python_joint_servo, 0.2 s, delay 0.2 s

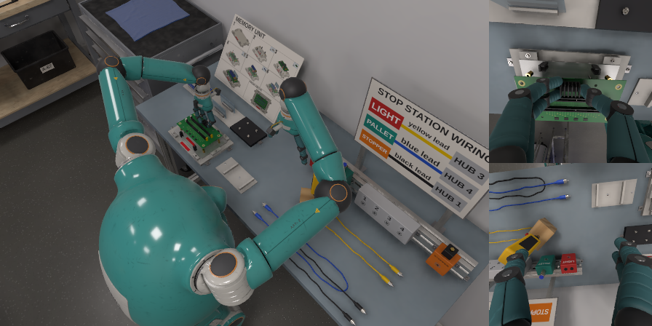R joints 101 27 -51 82 92 -113 -12, 439 19 260, 0 0 -100, 0 100 0, 126, tips 0 -75 146, 12 74 147, -12 74 147. L joints 83 98 -87 110 -80 74 -59, 371 428 77, -5 0 -100, 5 -100 0, 25, tips 0 21 145, 12 -20 147, -12 -21 147. Torso joints 482. Base. Camera -109 -533 1206, 34 50 -80, 79 -61 -4
right.servo_j([1.759, 0.469, -0.887, 1.433, 1.606, -1.972, -0.218])
right.gripper.move(0.126)
right.move_thumb(0.000, -0.075, 0.146)
right.move_index(0.012, 0.074, 0.147)
right.move_middle(-0.012, 0.074, 0.147)
left.servo_j([1.444, 1.706, -1.515, 1.926, -1.395, 1.284, -1.028])
left.gripper.move(0.025)
left.move_thumb(0.000, 0.021, 0.145)
left.move_index(0.012, -0.020, 0.147)
left.move_middle(-0.012, -0.021, 0.147)
torso.move(0.482)
base.move(0.000, 0.000, 0.000)

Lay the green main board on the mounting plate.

left.servo_j([1.431, 1.702, -1.521, 1.920, -1.407, 1.271, -1.033])
left.gripper.move(0.010)
left.move_thumb(0.000, 0.012, 0.143)
left.move_index(0.012, -0.014, 0.146)
left.move_middle(-0.012, -0.013, 0.144)
